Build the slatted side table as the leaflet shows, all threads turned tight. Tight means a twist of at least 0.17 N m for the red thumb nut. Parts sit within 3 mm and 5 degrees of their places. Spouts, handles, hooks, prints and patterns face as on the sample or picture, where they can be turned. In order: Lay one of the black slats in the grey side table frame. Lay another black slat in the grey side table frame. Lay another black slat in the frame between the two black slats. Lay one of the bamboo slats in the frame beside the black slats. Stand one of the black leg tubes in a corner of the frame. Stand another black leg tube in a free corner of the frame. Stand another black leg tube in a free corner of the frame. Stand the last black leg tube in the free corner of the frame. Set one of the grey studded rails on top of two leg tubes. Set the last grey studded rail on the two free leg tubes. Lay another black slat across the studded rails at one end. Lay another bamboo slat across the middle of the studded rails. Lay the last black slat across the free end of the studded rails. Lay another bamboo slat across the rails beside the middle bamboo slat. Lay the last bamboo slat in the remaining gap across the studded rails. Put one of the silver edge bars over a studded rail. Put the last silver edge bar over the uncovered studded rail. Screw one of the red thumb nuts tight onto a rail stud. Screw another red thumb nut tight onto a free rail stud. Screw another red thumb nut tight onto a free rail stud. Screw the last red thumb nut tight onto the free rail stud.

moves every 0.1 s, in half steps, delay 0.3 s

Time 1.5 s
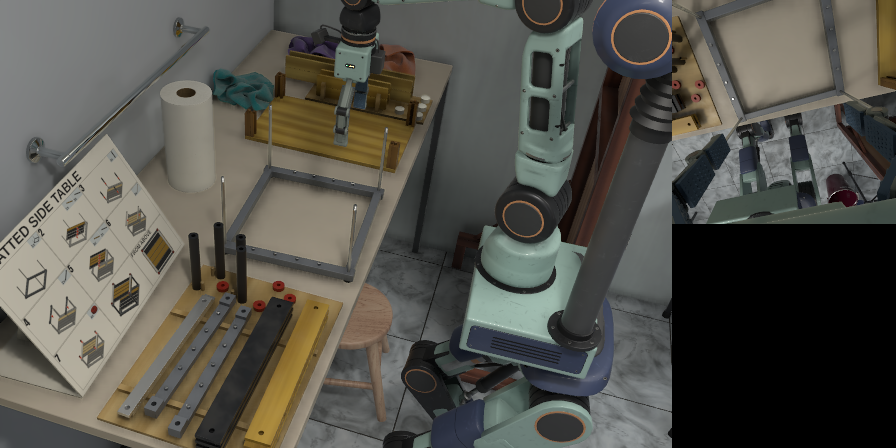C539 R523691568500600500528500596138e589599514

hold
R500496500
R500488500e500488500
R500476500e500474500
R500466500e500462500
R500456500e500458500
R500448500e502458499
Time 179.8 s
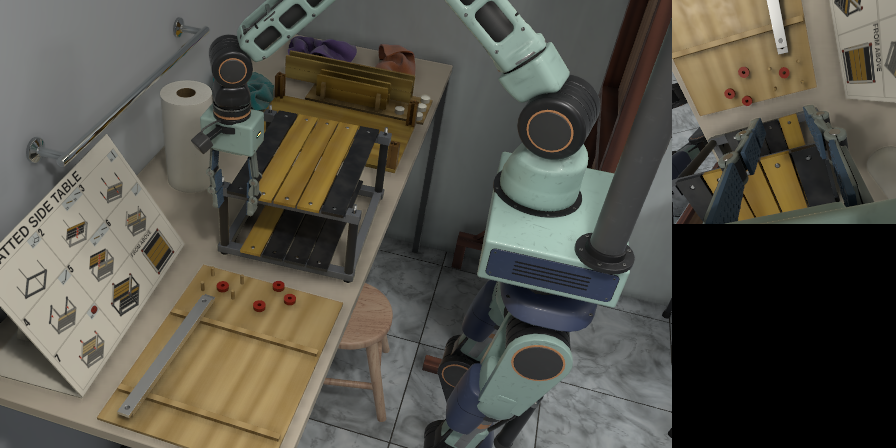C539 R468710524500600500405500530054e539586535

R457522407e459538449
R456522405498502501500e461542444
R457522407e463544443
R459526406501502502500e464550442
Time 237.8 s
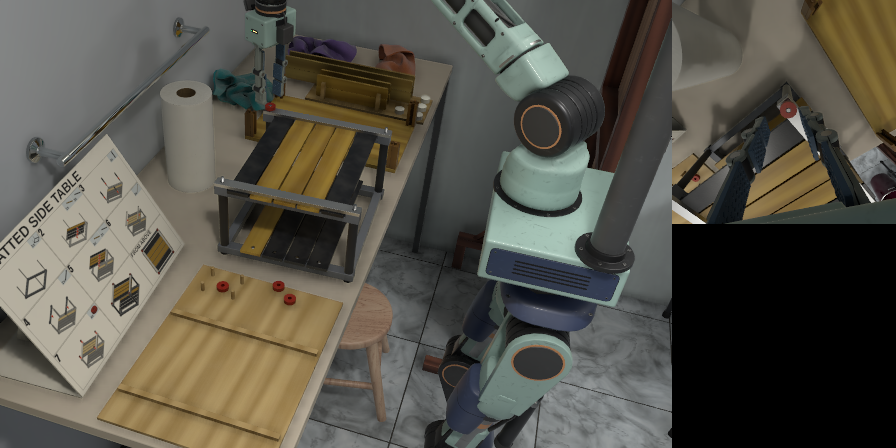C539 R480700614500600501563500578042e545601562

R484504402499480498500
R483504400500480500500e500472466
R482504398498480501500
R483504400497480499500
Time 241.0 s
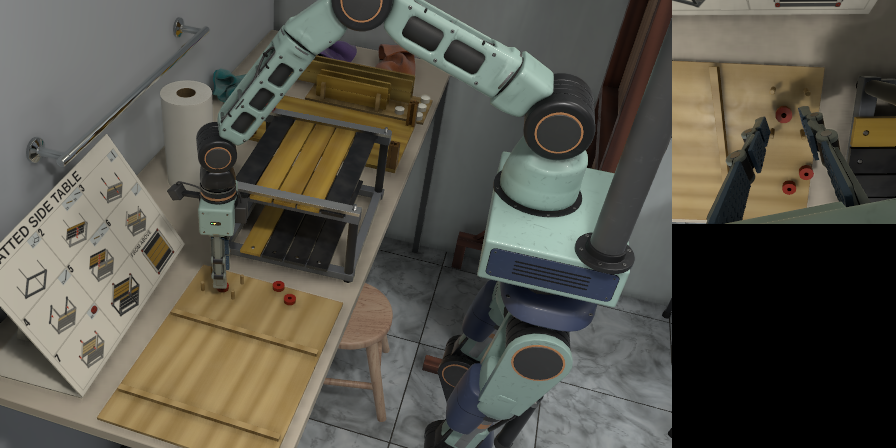C539 R463746517500600500501500600042e520608524

hold
hold
R500500500
hold
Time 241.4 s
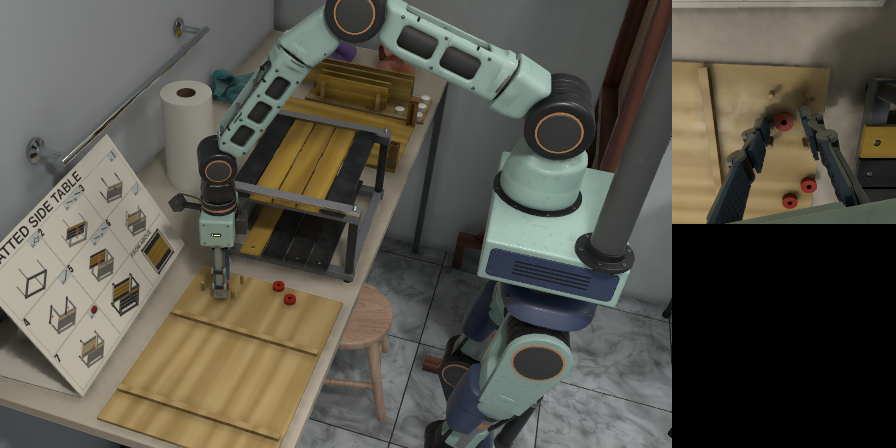C539 R463752517500600500501500600042e518613523

R500500500500500500478
hold
hold
hold
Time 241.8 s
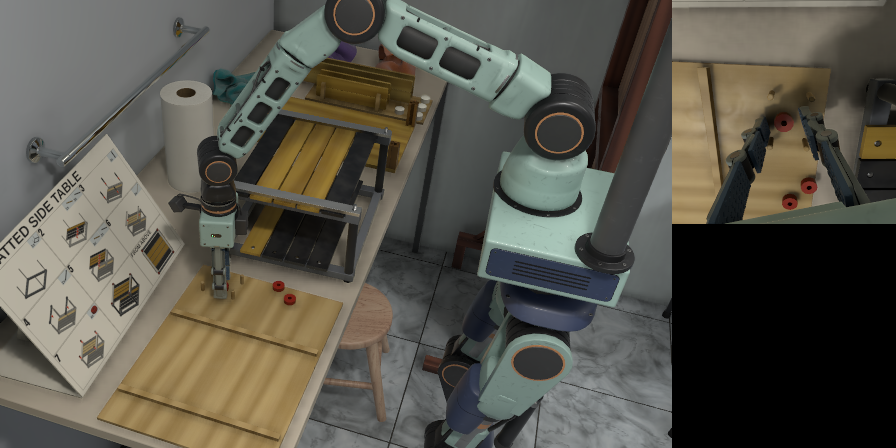C539 R463752517500600500501500600042e518613523

hold
hold
R500500500500500500495
hold
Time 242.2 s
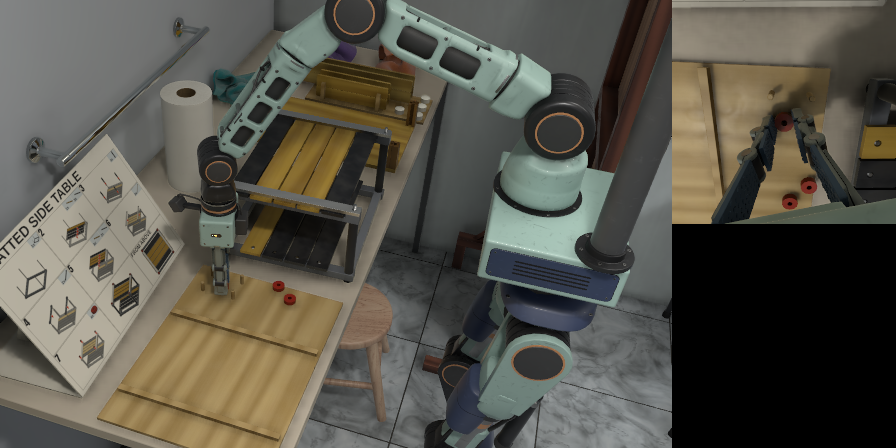C539 R463752517500600500501500600023e518613523

hold
hold
hold
hold
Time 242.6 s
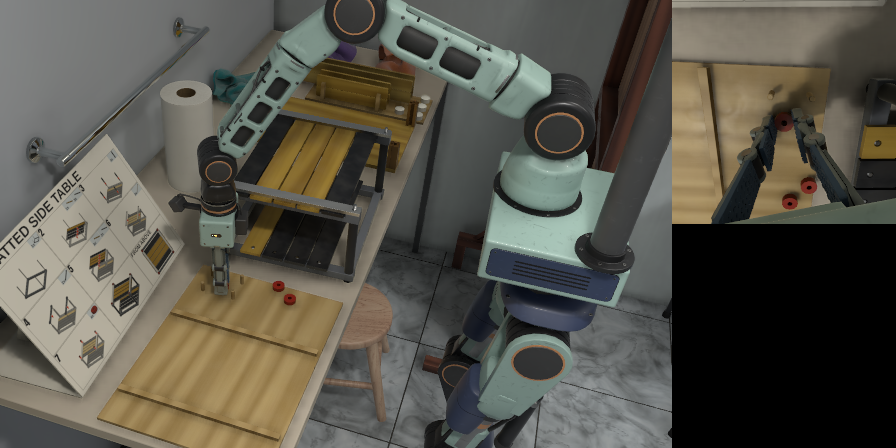C539 R463752517500600500501500600023e518613523

R500490500
R500478500
R500456500
R500434500
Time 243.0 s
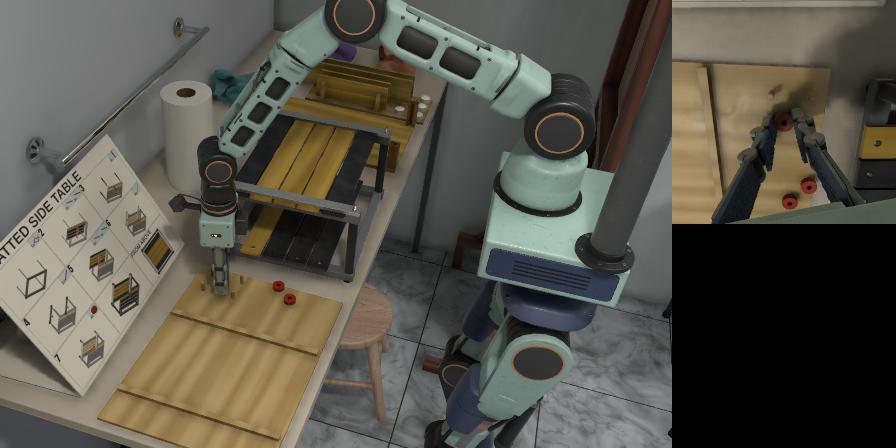C539 R463752517500600500501500600023e518613523

R501414502
R502402504499498498500
R507398505499494498500
R514398513500492500500
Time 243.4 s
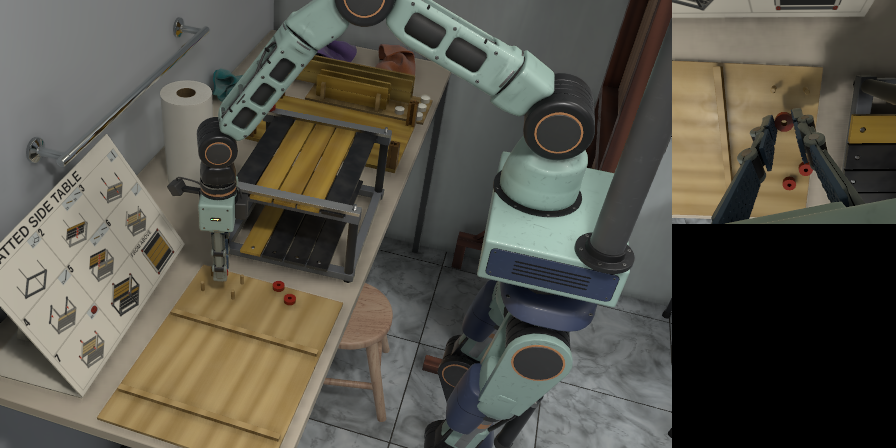C539 R463740517499600500501500600023e521606524

R525402525500486500500
R536414537501478497500
R547438550501470497500
R555460557499466498500
